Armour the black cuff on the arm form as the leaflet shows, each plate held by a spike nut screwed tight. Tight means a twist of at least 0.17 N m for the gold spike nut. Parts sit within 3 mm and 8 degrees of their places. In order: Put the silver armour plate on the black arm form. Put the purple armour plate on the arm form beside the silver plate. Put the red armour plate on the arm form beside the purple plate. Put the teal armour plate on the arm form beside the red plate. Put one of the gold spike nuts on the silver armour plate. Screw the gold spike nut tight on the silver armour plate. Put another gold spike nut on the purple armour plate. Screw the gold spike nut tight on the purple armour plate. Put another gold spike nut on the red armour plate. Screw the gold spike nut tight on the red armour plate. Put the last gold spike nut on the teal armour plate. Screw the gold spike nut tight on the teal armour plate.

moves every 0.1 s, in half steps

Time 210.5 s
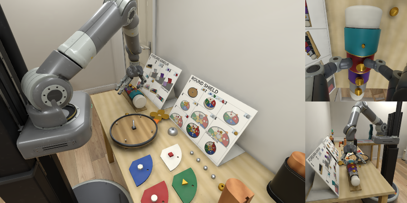C532 R471634510499600499411499454024t500480655i530625657m500527661r470625657e469507431

R485500548t500494502
R477502531m500491497
R452500489m500490497
R452498465m500495498
R490498465m500501500
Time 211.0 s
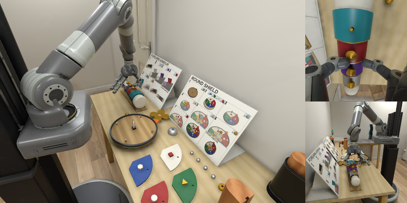C532 R461634514501600500411501454026t500472659i530625657m500521659r470625657e465506434

R513502462
R517504448t500505499
R526504457t500508498
R547504499t500511497
R544502533t500508497
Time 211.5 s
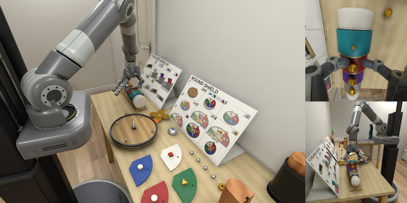C532 R467634507500600500411500454028t500472659i530625657m500524660r470625657e469505430

R510502535t500501499
R486498535
R485500548t500498501m500494499
R479500532t500498501m500491498
R452500489m500491498
